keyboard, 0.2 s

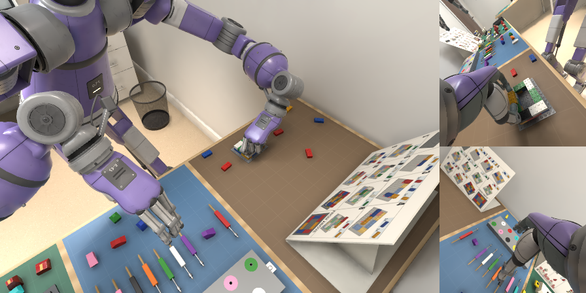R -140 430 231, 0 100 0, 85 0 -52, 96, tips 15 -12 123, 21 106 124, 4 106 125, -13 107 122. L 85 632 547, -1 100 1, 71 0 70, 18, tips 16 -24 107, 17 -69 108, 7 -45 63, -10 -43 56. Base. Camera 655, -3 75 67, 100 4 0

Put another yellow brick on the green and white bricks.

L> z5 thumb 0 3 0 index 0 -2 -1
